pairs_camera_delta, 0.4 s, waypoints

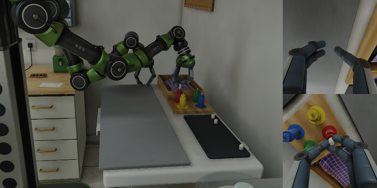R 194 -47 1342, -14 95 30, -91 -24 34, 0, tips 0 -9 145, 12 13 146, -12 0 143. L 17 -57 1445, -2 94 34, 99 -3 13, 19, tips 0 18 145, 12 -17 146, -12 -17 146. Base. Camera 513, 2 -94 -34

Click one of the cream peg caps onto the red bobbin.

R: position x=-1 y=+6 z=+3 rotation rx=+0.0 ry=+0.0 rz=-0.2 thumb thumb_x=+0 thumb_y=+10 thumb_z=-4 index index_x=+0 index_y=-18 index_z=-9 middle middle_x=+0 middle_y=-2 middle_z=-1 | L: position x=+0 y=+0 z=-1 grip=+1 thumb thumb_x=+0 thumb_y=+0 thumb_z=+0 index index_x=+0 index_y=+0 index_z=+0 middle middle_x=+0 middle_y=+0 middle_z=+0 | base forward=+0 left=+1 turn_left=+0.0
